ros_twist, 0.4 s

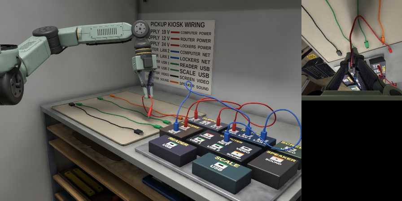R 729 -59 926, -9 -24 -97, 93 -36 0, 2. Base. Camera 36 -839 1207, 65 71 -28, 74 -67 -1

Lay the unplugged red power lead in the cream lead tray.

twist: {linear: {x: 0.020, y: 0.078, z: 0.034}, angular: {x: -0.01, y: 0.00, z: -0.72}}
gripper: {position: 0.000}
cmd_vel: {linear: {x: 0.000, y: 0.000}, angular: {z: 0.000}}
